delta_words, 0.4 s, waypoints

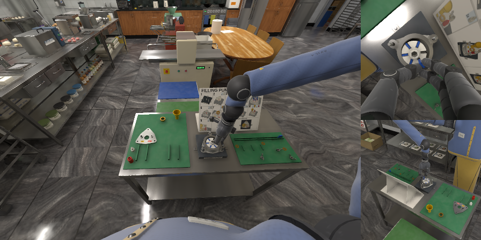R 221 614 420, 3 99 12, 62 -11 78, 0, tips 0 -9 176, 15 11 178, -15 5 177. Base. Camera 722, 0 73 68, 100 0 0

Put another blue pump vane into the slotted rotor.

R down 6t500505498i500495498m500499499 B500501500
